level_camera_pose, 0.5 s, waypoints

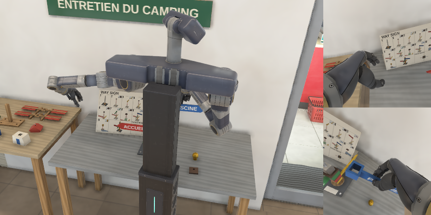R 135 861 1610, -15 99 -4, 19 7 98, 3, tips 15 35 125, 23 53 125, 6 54 125, -10 43 56, -22 42 51. L -494 899 1686, 42 91 2, 4 0 -100, 56, tips 15 -12 125, 24 -82 125, 6 -83 125, -10 -40 66, -21 -40 59. Base. Camera 1938, 1 48 88, 100 -3 0
R534715653485599496519507598003t500500500i500500500m500500500r500500500l500500500 L376725671542591502504500400056t500500500i500500500m500500500r500500500l500500500 B500500500

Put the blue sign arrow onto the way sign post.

R513705655486599503520500598000t502516495i498492497m500493497 Li500499500
